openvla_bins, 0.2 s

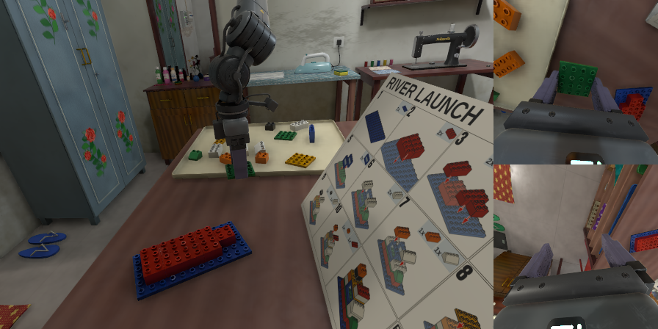R -470 -12 423, 9 89 45, 93 -23 28, 94. L -18 4 635, 9 89 45, 15 43 -89, 62. Base. Camera 351, -9 -89 -45

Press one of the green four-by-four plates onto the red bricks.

128 128 128 128 128 128 255 110 144 100 127 119 123 139 128 128 128
